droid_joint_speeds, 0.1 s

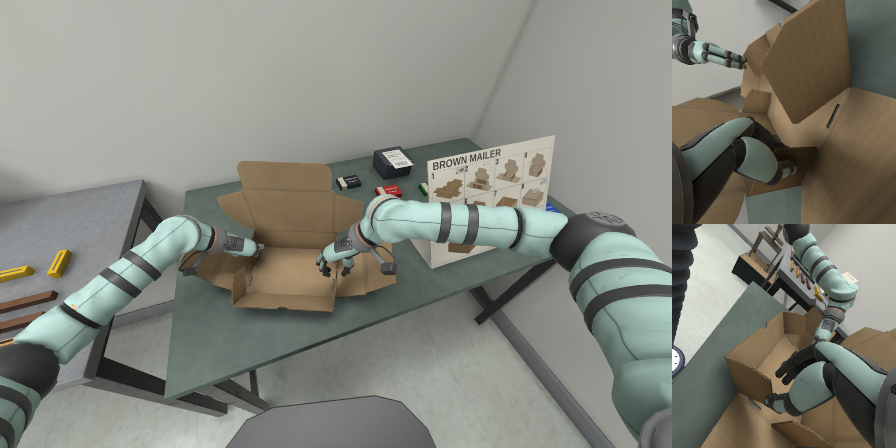R joints 67 50 -71 108 97 -55 1, 422 -41 100, 0 0 -100, 14 99 0, 24, tips 13 21 105, 18 58 105, 3 58 106. L joints 39 45 -35 86 101 -64 -67, 541 176 40, 47 -7 -88, 15 99 0, 0, tips 11 -33 104, 18 -42 105, 2 -42 104. Torso joints 266. Base. Head -5 42. Camera 127 -8 592, 67 -7 -74, -9 -100 1

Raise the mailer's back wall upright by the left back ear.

[0.00, -0.01, 0.00, -0.01, -0.01, 0.00, 0.00, 0.71, 0.000, 0.000, 0.000, 0.000, 0.000, 0.000, 0.000, 0.000, 0.000, 0.00, 0.00, 0.00, 0.00, 0.00, 0.00, 0.00, 0.99, 0.000, 0.000, 0.000, 0.000, 0.000, 0.000, 0.000, 0.000, 0.000, 0.000, 0.000, 0.000, 0.00, 0.00, 0.00]
